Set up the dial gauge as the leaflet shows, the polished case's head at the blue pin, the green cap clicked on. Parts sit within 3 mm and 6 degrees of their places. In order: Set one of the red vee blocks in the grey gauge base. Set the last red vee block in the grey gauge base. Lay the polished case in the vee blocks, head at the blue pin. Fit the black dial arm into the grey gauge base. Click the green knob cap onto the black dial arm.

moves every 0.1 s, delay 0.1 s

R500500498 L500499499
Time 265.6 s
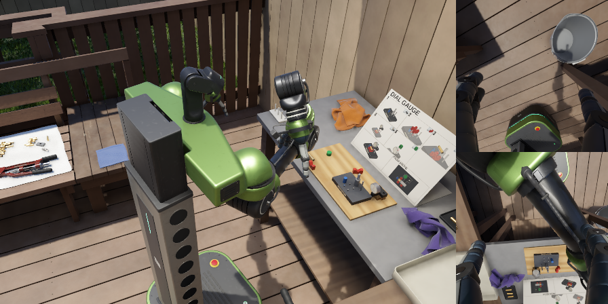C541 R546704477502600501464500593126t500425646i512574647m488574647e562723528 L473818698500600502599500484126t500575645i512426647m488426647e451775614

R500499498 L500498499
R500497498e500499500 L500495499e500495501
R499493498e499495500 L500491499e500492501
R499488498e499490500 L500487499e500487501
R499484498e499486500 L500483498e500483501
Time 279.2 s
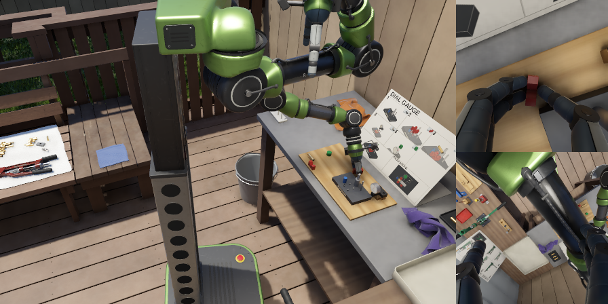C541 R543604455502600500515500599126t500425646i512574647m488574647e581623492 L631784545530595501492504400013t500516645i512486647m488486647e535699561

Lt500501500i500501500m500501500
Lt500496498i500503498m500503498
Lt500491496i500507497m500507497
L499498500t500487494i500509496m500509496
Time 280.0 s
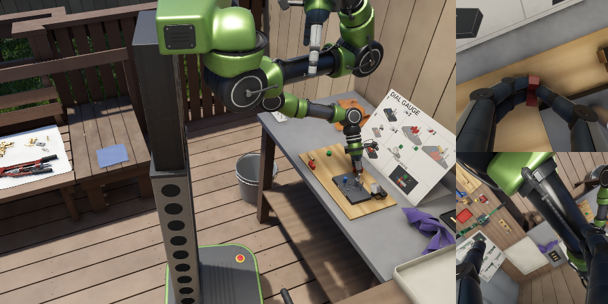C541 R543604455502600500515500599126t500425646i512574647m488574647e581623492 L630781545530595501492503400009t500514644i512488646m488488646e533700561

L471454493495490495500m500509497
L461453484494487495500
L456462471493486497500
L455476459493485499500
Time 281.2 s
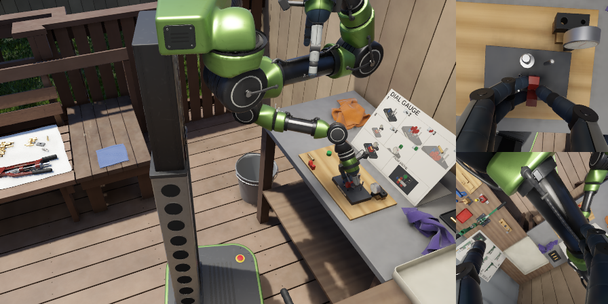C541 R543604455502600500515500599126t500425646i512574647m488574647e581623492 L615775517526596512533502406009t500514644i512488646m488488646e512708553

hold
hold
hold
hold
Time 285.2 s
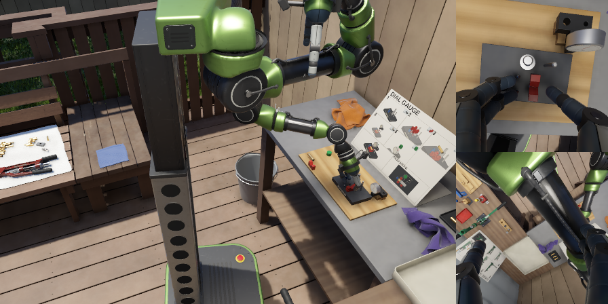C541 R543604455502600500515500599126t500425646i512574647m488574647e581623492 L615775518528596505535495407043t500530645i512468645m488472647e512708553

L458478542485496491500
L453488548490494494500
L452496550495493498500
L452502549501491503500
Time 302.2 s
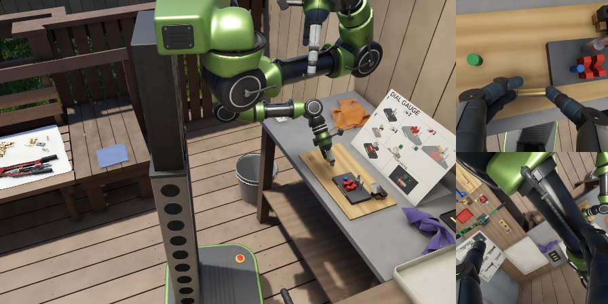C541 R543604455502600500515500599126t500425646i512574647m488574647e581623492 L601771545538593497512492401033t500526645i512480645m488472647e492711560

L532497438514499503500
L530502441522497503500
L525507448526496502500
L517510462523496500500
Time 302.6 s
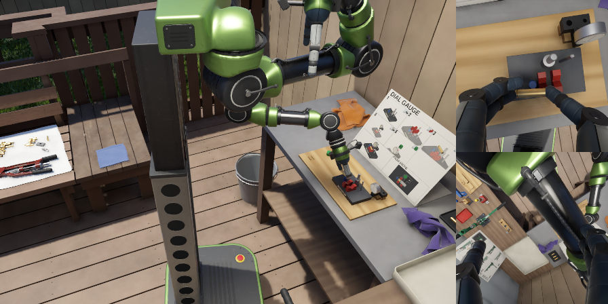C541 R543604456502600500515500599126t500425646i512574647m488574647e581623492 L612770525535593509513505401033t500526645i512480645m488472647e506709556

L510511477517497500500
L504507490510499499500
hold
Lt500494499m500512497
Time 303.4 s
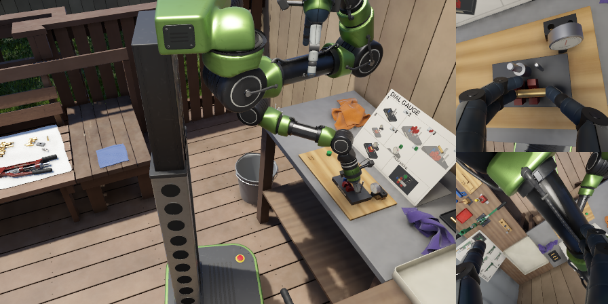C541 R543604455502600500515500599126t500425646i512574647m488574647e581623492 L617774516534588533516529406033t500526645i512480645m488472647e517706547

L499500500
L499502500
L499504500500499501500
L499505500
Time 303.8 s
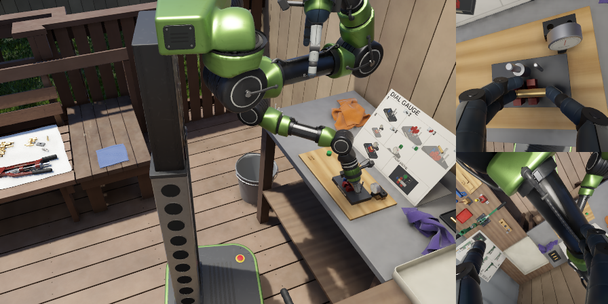C541 R543604455502600500515500599126t500425646i512574647m488574647e581623492 L617774516534588532516529406033t500526645i512480645m488472647e517706547

L499505500
L499505500
L499505500
hold
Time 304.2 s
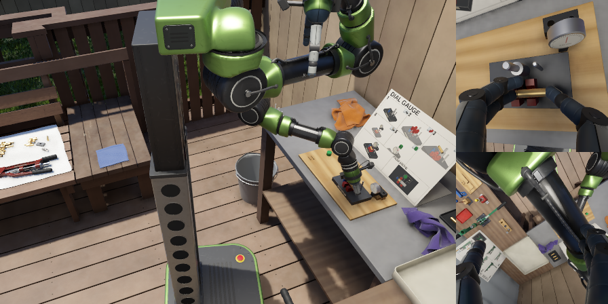C541 R543604455502600500515500599126t500425646i512574647m488574647e581623492 L617776516533589533517529406033t500526645i512480645m488472647e517706547

hold
L499500500
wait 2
Lt500495499m500510497
Lt500498500m500505499
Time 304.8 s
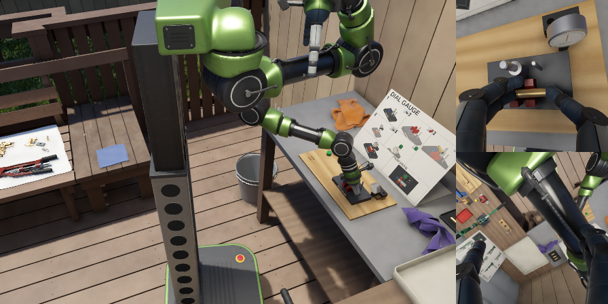C541 R543604455502600500515500599126t500425646i512574647m488574647e581623492 L617777516533589533517529406033t500526645i512480645m488472647e518706547

Lt500501500m500499500
Lt500501500i500498500m500498500
Lt500503500i500496500m500497500
Lt500503500i500495500m500497500
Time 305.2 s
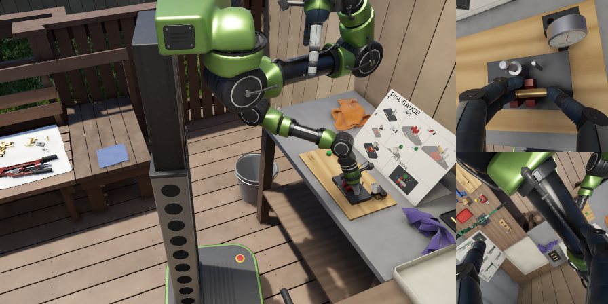C541 R543604455502600500515500599126t500425646i512574647m488574647e581623492 L617777516533589533517529406036t500528645i512480645m488470647e518706547

Li500497500
Lt500502500i500495501m500501500
Li500495501m500501500
L499498500502500500500
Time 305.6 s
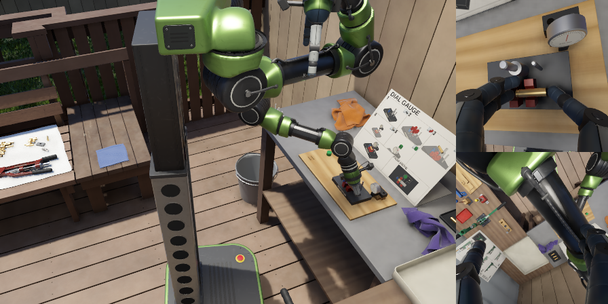C541 R543604455502600500515500599126t500425646i512574647m488574647e581623492 L617777516533589533517529406042t500531645i512475645m488468647e518706547

L499496500505500501500
L499495502506500502500
L498495505506500502500i500498501
L497496508
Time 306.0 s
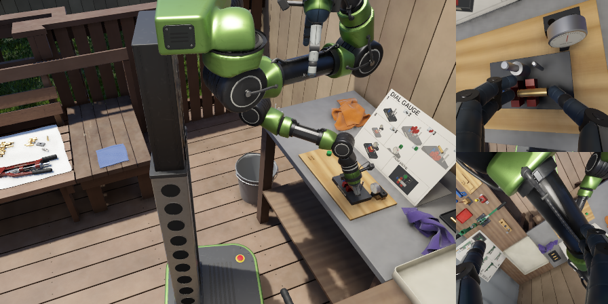C541 R543604455502600500515500599126t500425646i512574647m488574647e581623492 L617776516532587536516533407044t500531645i512471646m488469647e519705546

L496497509
L496499509
L496500508
L497500505
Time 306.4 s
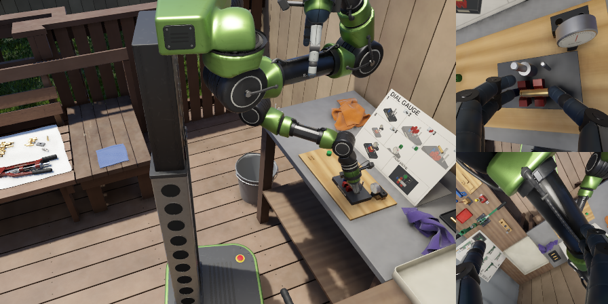C541 R543604455502600500515500599126t500425646i512574647m488574647e581623492 L617775518531587539516536408045t500531645i512470647m488469647e518705547

hold
L499499501
hold
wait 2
L499495498t500506500i500494500m500495500
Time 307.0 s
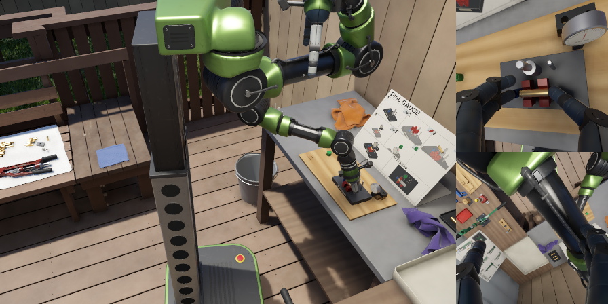C541 R543604455502600500515500599126t500425646i512574647m488574647e581623492 L616776520531587539516536408045t500531645i512470647m488469647e517706547

L501489496499500499500t500509500i500491500m500492500
L504477496492500498500
L509466497485500496500
L520457497477499495500
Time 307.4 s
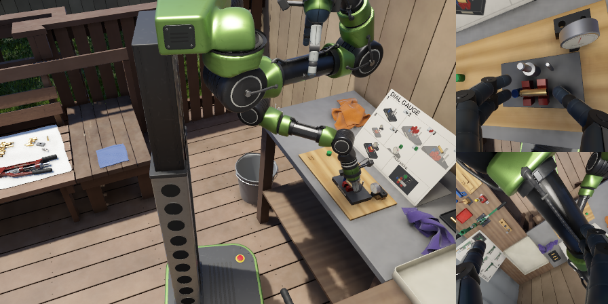C541 R543604455502600500515500599126t500425646i512574647m488574647e581623492 L617773519532587537516534407059t500539645i512463647m488463647e517706547

L531456495473497493500
L544463492475495494500m500499500
L551476489481493495500
L550500488489491498500
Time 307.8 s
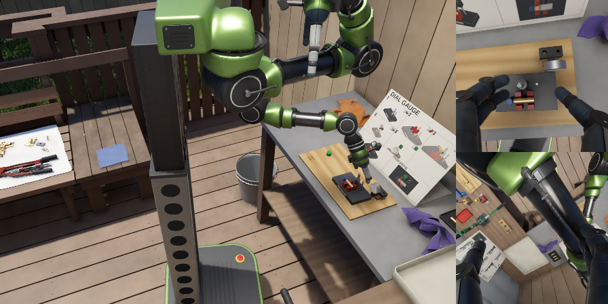C541 R543604455502600500515500599126t500425646i512574647m488574647e581623492 L626759517537592513520506402062t500540645i512461647m488461647e518706551

L543522489495490500500
L530538492499490503500
L518543495502491504500
L507537498503494504500
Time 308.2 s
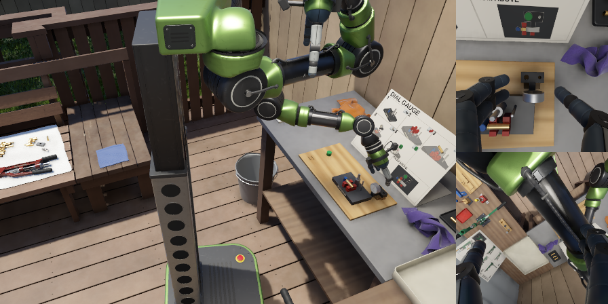C541 R543604455502600500515500599126t500425646i512574647m488574647e581623492 L642763513536593508531497405062t500540645i512461647m488461647e533699547

L501528499503496503500
L498515500
hold
hold
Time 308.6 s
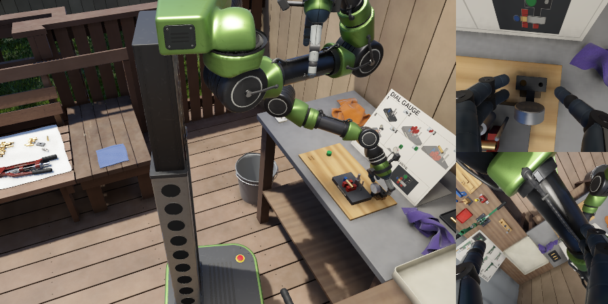C541 R543604455502600500515500599126t500425646i512574647m488574647e581623492 L644774512531594513536501407062t500540645i512461647m488461647e540694544

L499500500
hold
hold
hold
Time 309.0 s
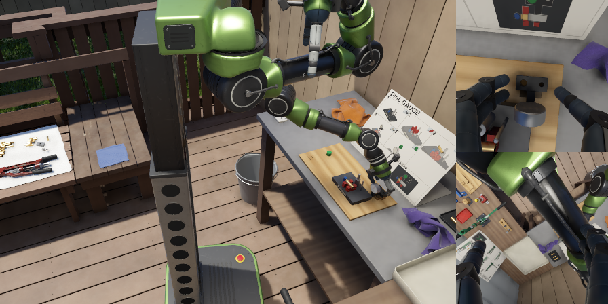C541 R543604455502600500515500599126t500425646i512574647m488574647e581623492 L644775513531594513536501407062t500540645i512461647m488461647e541694544

L499503500
L500507501
L501513501
L502516501
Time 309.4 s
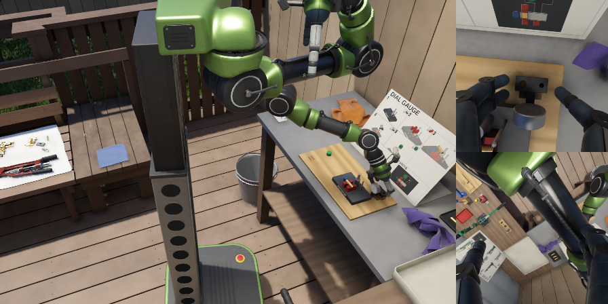C541 R543604455502600500515500599126t500425646i512574647m488574647e581623492 L644776513532594513536501407062t500540645i512461647m488461647e541693544

L501516501
L501511501
L499506501
hold
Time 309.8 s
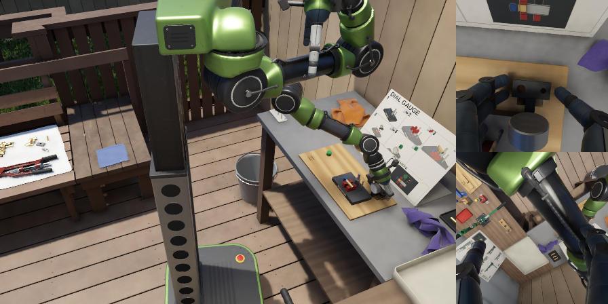C541 R543604455502600500515500599126t500425646i512574647m488574647e581623492 L645782513531594513536501407062t500540645i512461647m488461647e546689543

hold
L498499501
hold
hold
Lt500495500i500505500m500505500
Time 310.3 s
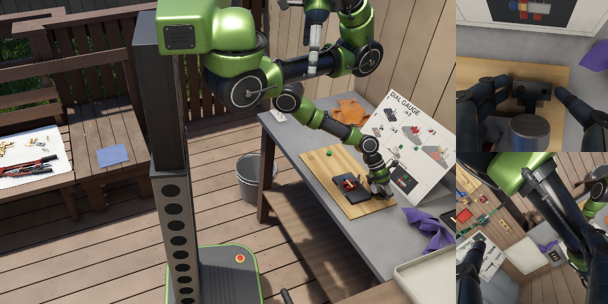C541 R543604455502600500515500599126t500425646i512574647m488574647e581623492 L645782513531594513536501407062t500540645i512461647m488461647e547689543

hold
Lt500495500i500505500m500505500
L498498500t500495500i500505500m500505500
Lt500495500i500505500m500505500
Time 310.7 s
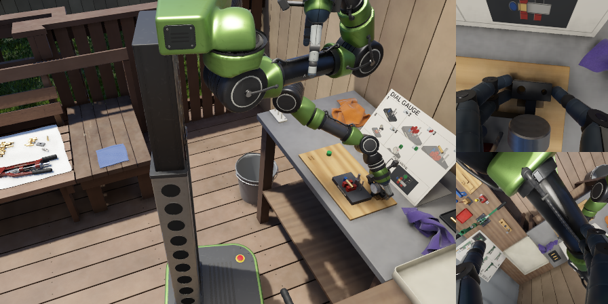C541 R543604455502600500515500599126t500425646i512574647m488574647e581623492 L645782513531594513536501407052t500535645i512466647m488466647e547688543

Lt500495500i500505500m500505500
Lt500495499i500504499m500504499
Lt500485496i500511497m500512497
Lt500475492i500519495m500519495
Lt500473490i500521494m500521494
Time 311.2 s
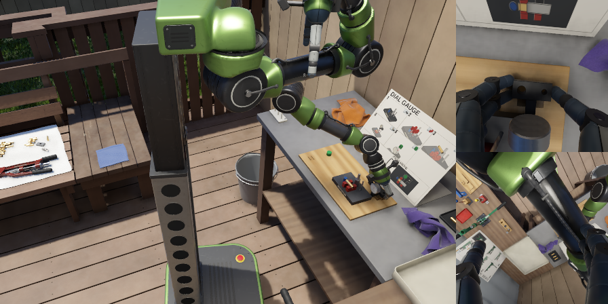C541 R543604455502600500515500599126t500425646i512574647m488574647e581623492 L645782513531594513536501407047t500533645i512468646m488468647e547689543

L498495500t500473491i500522494m500522494
L499489500
L498480500497500498500m500523494
L496468501493501496500
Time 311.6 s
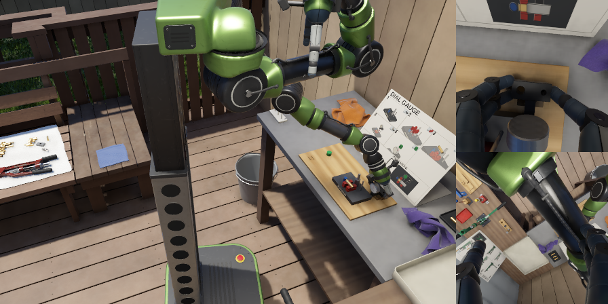C541 R543604455502600500515500599126t500425646i512574647m488574647e581623492 L645781513531594513536501407046t500531645i512468646m488468646e546689543

L490457504491503494500
L483448507490503494500
L472449510493503497500
L462455512498502500500
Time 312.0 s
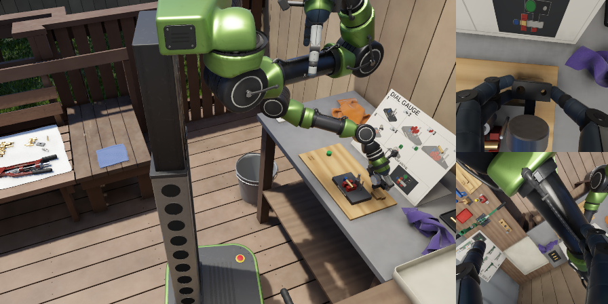C541 R543604455502600500515500599126t500425646i512574647m488574647e581623492 L643769514537593504534491406046t500531645i512468646m488468646e534698548

L456471514504501504500
L457491513508500506500
L465506510509499507500
L478514506508499506500
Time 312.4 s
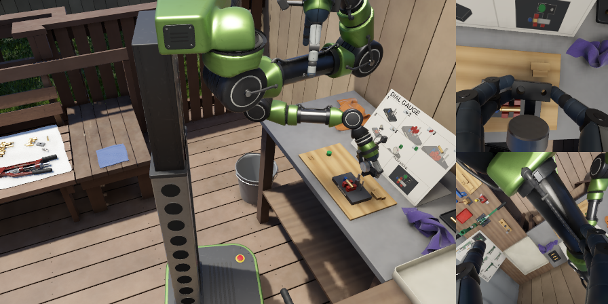C541 R543604455502600500515500599126t500425646i512574647m488574647e581623492 L630758518535594504533492406046t500531645i512468646m488468646e520705552

L488513503
L495509501503500502500
hold
hold
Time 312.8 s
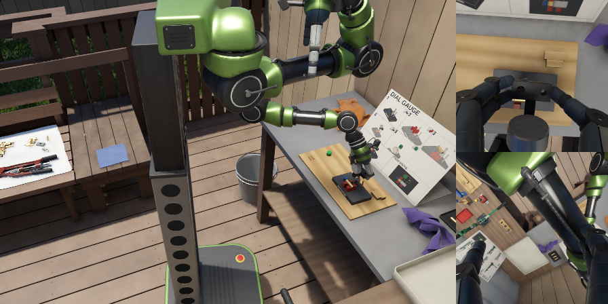C541 R543604455502600500515500599126t500425646i512574647m488574647e581623492 L624762520530595511534501406046t500531645i512468646m488468646e518706552

hold
hold
L499500499
L500502499500499501500
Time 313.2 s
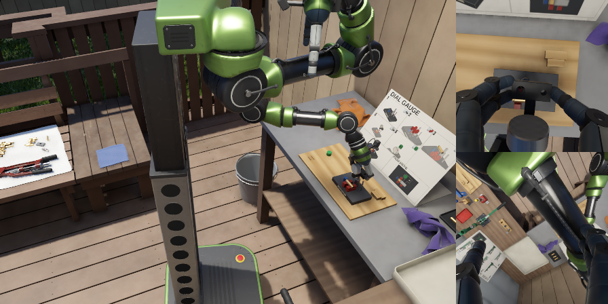C541 R543604455502600500515500599126t500425646i512574647m488574647e581623492 L624763520530595512533501406046t500531645i512468646m488468646e518706552

L500504499
L500505499
L499505500
L499505500
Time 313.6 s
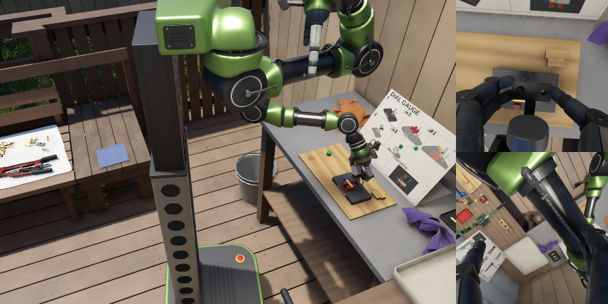C541 R543604455502600500515500599126t500425646i512574647m488574647e581623492 L624764520529595512534502406046t500531645i512468646m488468646e518706551

L499505500
L499506500
L499506500
L499505500
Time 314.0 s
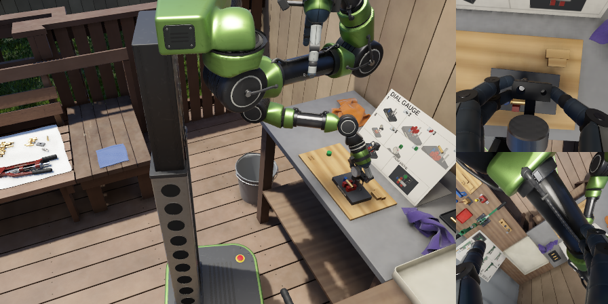C541 R543604455502600500515500599126t500425646i512574647m488574647e581623492 L624766520529595512534502406046t500531645i512468646m488468647e519706551

L499505500
L499505500
L499506500
L499505499
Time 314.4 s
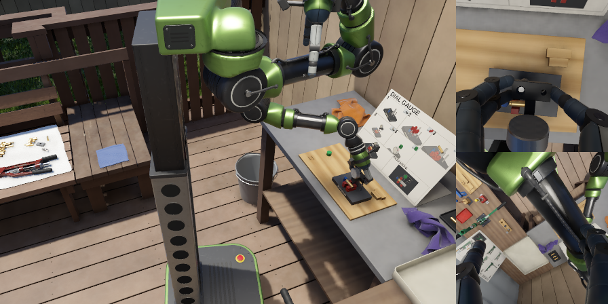C541 R543604455502600500515500599126t500425646i512574647m488574647e581623492 L624768520529595512534502406046t500531645i512468646m488468646e519706551

L499506499
L498506499
L498506500
L498505500
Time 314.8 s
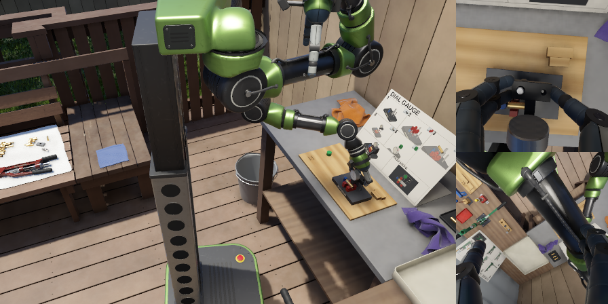C541 R543604455502600500515500599126t500425646i512574647m488574647e581623492 L625771519529595512534502406046t500531645i512468646m488468647e519706551

hold
L499501500
hold
hold
L499500500t500481495i500517496m500518496
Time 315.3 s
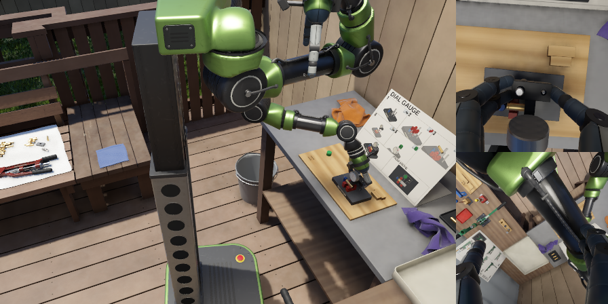C541 R543604455502600500515500599126t500425646i512574647m488574647e581623492 L624772519529595512534502406046t500531645i512468646m488468646e519705551

Lt500493499i500506499m500506499
Lt500501500i500499500m500499500
Lt500502500i500498500m500498500
Lt500503500i500497500m500497500
Lt500503500i500496500m500496500
Lt500503500
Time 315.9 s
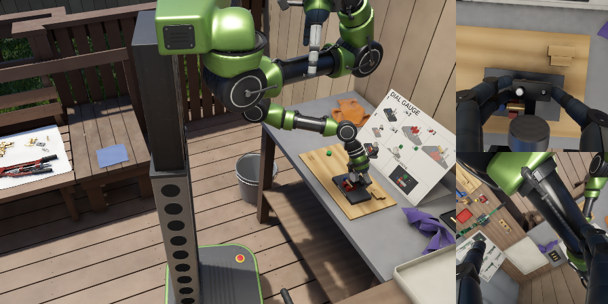C541 R543604455502600500515500599126t500425646i512574647m488574647e581623492 L624772519529595512534502406051t500534645i512466646m488466647e519705551

Li500498500m500498500
Lt500502500
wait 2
L499493500
L499485501t500501501
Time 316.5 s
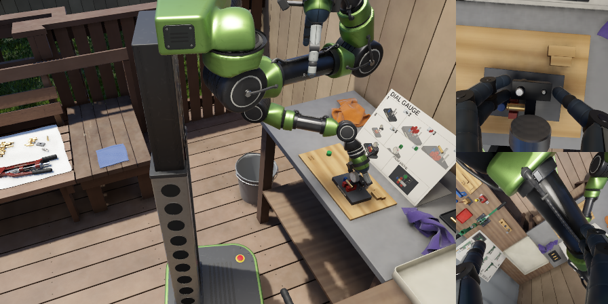C541 R543604455502600500515500599126t500425646i512574647m488574647e581623492 L624772519529595512534502406057t500537645i512463646m488463647e519705551

L498473504496502498500
L495464510492504496500
L491461521489506493500
L487465534489507492500
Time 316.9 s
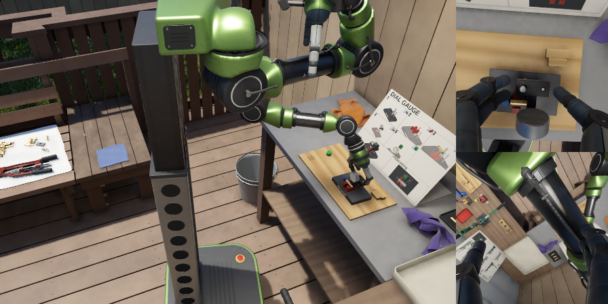C541 R543604455502600500515500599126t500425646i512574647m488574647e581623492 L624765520531595508533498405058t500538646i512463646m488463647e517706553

L483477547492508492500
L480489555496508493500
L479501559501507495500
L479509559505506498500
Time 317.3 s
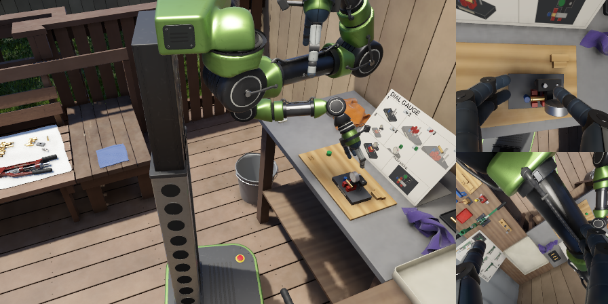C541 R543604455502600500515500599126t500425646i512574647m488574647e581623492 L619756534539592496523485404058t500538646i512463646m488463647e507709558

L480516558508506502500
L480522557509506506500
L481526555509506510500
L483529553508505514500
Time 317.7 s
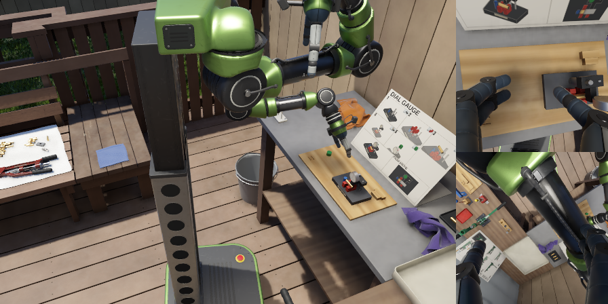C541 R543604456502600500515500599126t500425646i512574647m488574647e581623492 L613761554539592499516492402058t500538646i512463646m488463647e502710561

L486531547506505517500
L488531539504504518500
L492527527502503516500
L495521516501502512500
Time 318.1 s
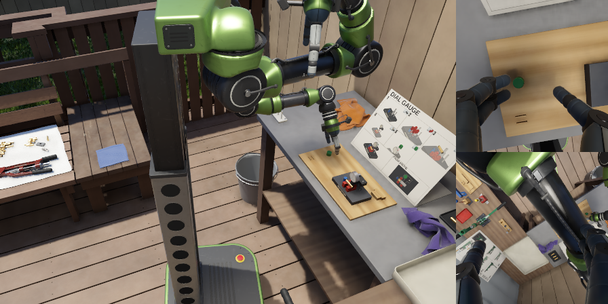C541 R543604456502600500515500599126t500425646i512574647m488574647e581623492 L608772570523597503511501401058t500538646i512463646m488463647e509709565

L497512507500501507500
hold
hold
hold
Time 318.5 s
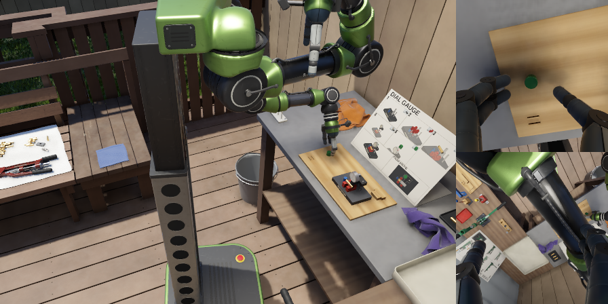C541 R543604456502600500515500599126t500425646i512574647m488574647e581623492 L606777574512599503509502400058t500538646i512463646m488463647e515707567

hold
hold
L500504499t500491500i500508500m500508500
L501509499t500488500i500512500m500512500
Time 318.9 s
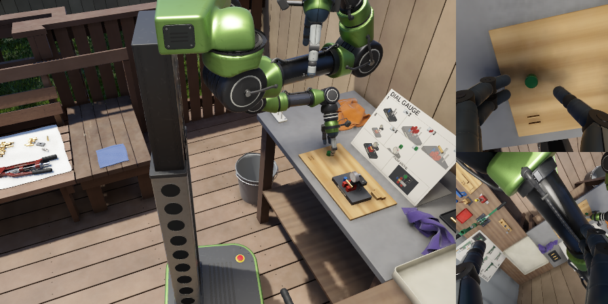C541 R543604456502600500515500599126t500425646i512574647m488574647e581623492 L606777574512599503509502400058t500538646i512463646m488463647e516707567

L501514499t500488500i500512500m500512500
L501517499500501500500t500497499i500502500m500502500
L500516499t500490497i500507499m500507498
L499512500t500497499i500501500m500502500
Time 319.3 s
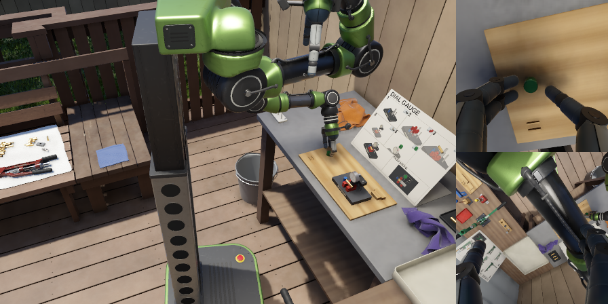C541 R543604456502600500515500599126t500425646i512574647m488574647e581623492 L607781574512599503508502400036t500527646i512474646m488474647e517706568

L499507500t500490497i500508498m500508498
Lt500502502i500501501m500501501
Lt500497500i500503500m500503500
Lt500504502i500498501m500498501
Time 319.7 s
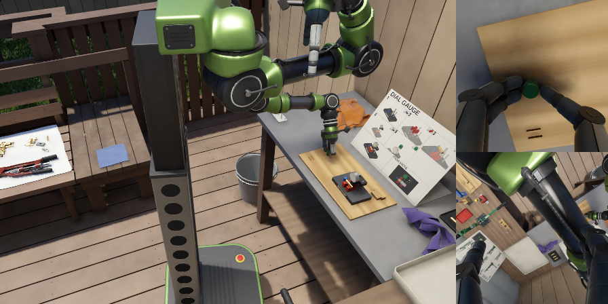C541 R543604456502600500515500599126t500425646i512574647m488574647e581623492 L607785574512599503508502400024t500520644i512479645m488479646e518706568

Lt500503501
hold
Lt500496500i500504500m500504500
hold
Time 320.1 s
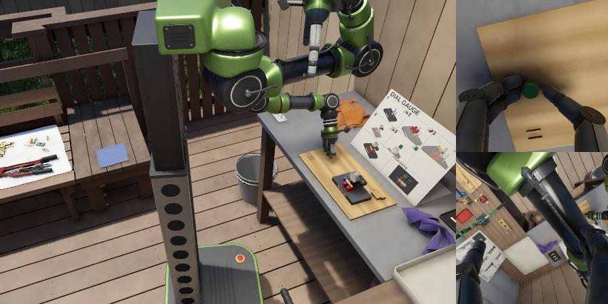C541 R543604456502600500515500599126t500425646i512574647m488574647e581623492 L607785574512599503508502400029t500523646i512477646m488478646e518706568

Lt500495500i500505500m500505500
Lt500495500i500504500m500504500
Lt500495500i500504500m500504500
Lt500495500i500504500m500504500
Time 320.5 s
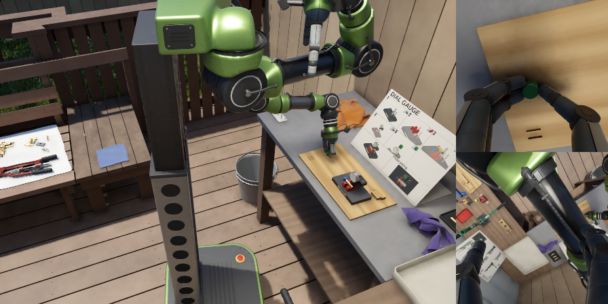C541 R543604456502600500515500599126t500425646i512574647m488574647e581623492 L607785574512599503508502400017t500517645i512483646m488483646e518706568

Lt500501500i500505500m500500501
Lt500495498i500503499m500503499
Lt500487494i500508496m500509496
Lt500484493i500510496m500512495
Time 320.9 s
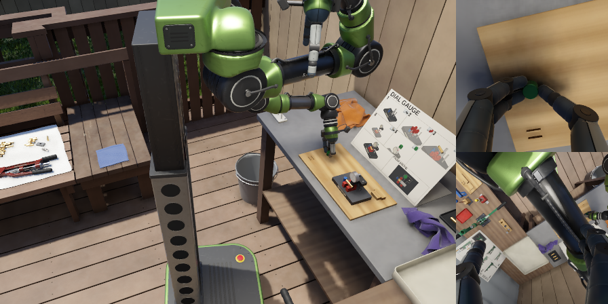C541 R543604456502600500515500599126t500425646i512574647m488574647e581623492 L607785574512599503508502400014t500516645i512485647m488484647e518706568

L499496499i500510496
L499490499i500510496
L500481494500500496500i500511496m500512495
L502473485501500490500t500486494
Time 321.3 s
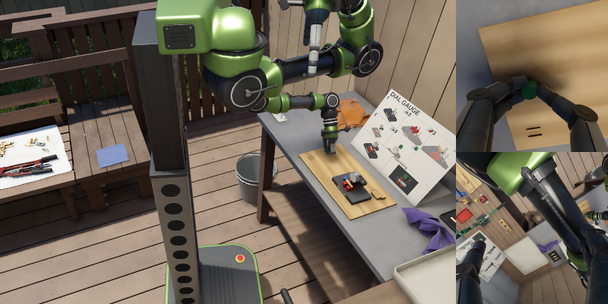C541 R543604456502600500515500599126t500425646i512574647m488574647e581623492 L607783574512599503508502400012t500514644i512485646m488485646e518706568

L505468473500501484500m500513495
L509467461499502480500t500485494i500512496m500514495
L513468452497502481500t500483492i500514495m500515494
L515470447495502484500t500481491i500515494m500516493
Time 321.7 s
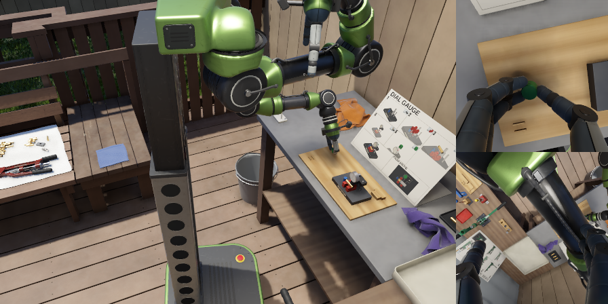C541 R543604456502600500515500599126t500425646i512574647m488574647e581623492 L610773565529596503507501400011t500513644i512486646m488485646e509709564

L517472445495503489500
L517476443495503496500t500482492
L519478442497503503500
L519481441499502510500
